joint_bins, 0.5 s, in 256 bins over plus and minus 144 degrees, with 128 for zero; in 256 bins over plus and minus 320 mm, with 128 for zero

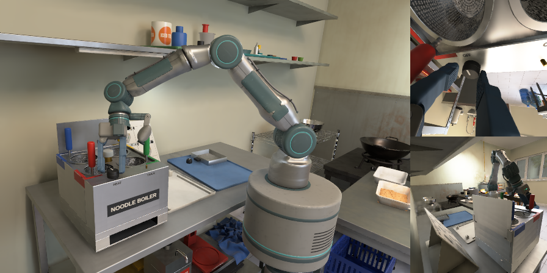R joints -66 39 81 34 68 -113, 165 614 260, -50 14 -85, -29 -96 1, 41. Torso joints 197. Base. Camera -630 805 602, 82 -51 -27, -51 -86 6

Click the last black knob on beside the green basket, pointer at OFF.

129 125 128 127 131 130 125 128 128 128 128
